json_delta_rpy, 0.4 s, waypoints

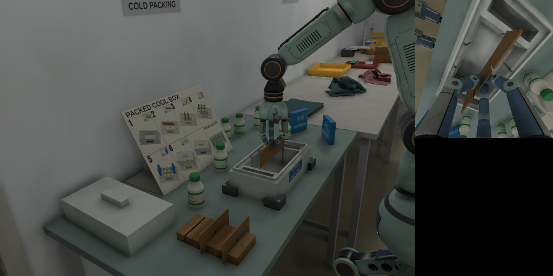R 370 95 132, 0 1 -100, 100 1 0, 1, tips 0 -9 147, 6 4 146, -7 4 147. Base. Camera -36 1012 566, 55 -75 -38, -82 -57 -6

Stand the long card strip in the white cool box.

{"arm": {"position": {"x": 0.2, "y": 0.2, "z": -7.1}, "thumb": {"thumb_x": -1.0, "thumb_y": 14.0, "thumb_z": -7.9}, "index": {"index_x": -10.0, "index_y": -10.0, "index_z": -7.9}, "middle": {"middle_x": 9.1, "middle_y": -9.9, "middle_z": -7.0}}}
